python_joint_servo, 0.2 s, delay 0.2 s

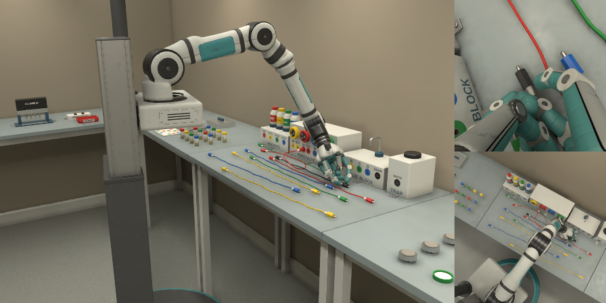R joints -6 70 80 -64 45 -44, 676 -92 15, 15 -63 -77, -18 75 -64, 20, tips 0 30 92, 19 -6 147, -4 -9 128, 7 -12 110, -19 -6 147. Torso joints 767. Base. Camera -124 -1477 578, 25 93 -27, 96 -27 -3
arm.servo_j([-0.112, 1.215, 1.402, -1.110, 0.792, -0.773])
arm.gripper.move(0.020)
arm.move_thumb(0.000, 0.030, 0.092)
arm.move_index(0.019, -0.006, 0.147)
arm.move_middle(-0.004, -0.009, 0.128)
arm.move_ring(0.007, -0.012, 0.110)
arm.move_little(-0.019, -0.006, 0.147)
torso.move(0.767)
base.move(0.000, 0.000, 0.000)

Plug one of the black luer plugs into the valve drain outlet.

arm.servo_j([-0.111, 1.222, 1.398, -1.116, 0.789, -0.769])
arm.gripper.move(0.025)
arm.move_thumb(0.000, 0.028, 0.100)
arm.move_index(0.017, -0.006, 0.147)
arm.move_middle(-0.009, -0.013, 0.122)
arm.move_ring(0.010, -0.014, 0.104)
arm.move_little(-0.018, -0.006, 0.147)
